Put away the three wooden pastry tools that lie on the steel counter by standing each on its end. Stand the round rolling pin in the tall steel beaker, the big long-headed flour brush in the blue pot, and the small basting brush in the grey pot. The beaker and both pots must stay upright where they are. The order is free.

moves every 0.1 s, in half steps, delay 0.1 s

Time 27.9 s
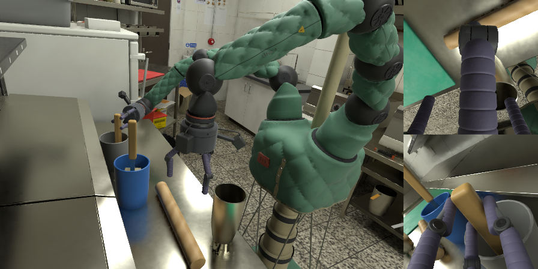C524 R430600481476499403403500524034e509540540 L504588376500600500456500590102e581486389

R503496500500500500500
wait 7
R503496500500500500518
hold
hold
hold
hold
hold
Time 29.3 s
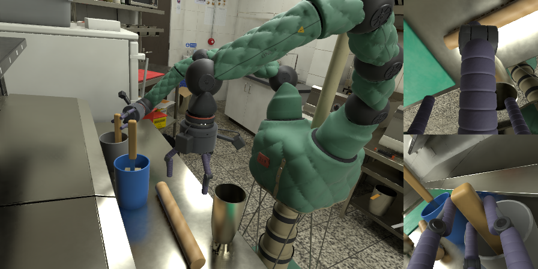C524 R430600481476499403403500524039e509540540 L504588376500600500456500590102e581486389

hold
hold
R505494504 L503500500500498500492
R511492523502500501500 L499508509500490503500
R518486550 L494516518500478503500
R526476580 L489528529500466503500
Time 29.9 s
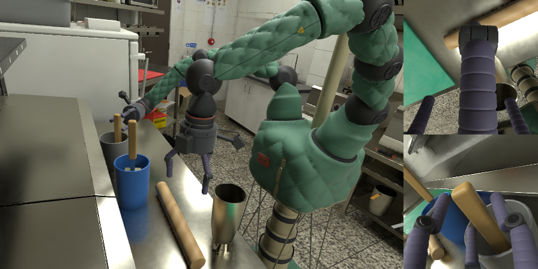C524 R431600482476499403403500524053e509540540 L504588376500600500455500589102e581486389

R530468601500500500540 L486534537500458503500
R534464606500500500540 L482540541501454506500
R534464604500500500540 L482540541501452506500
R528470587500500500540 L481540543501452506500
R523476566500498500540 L481540540501452506500
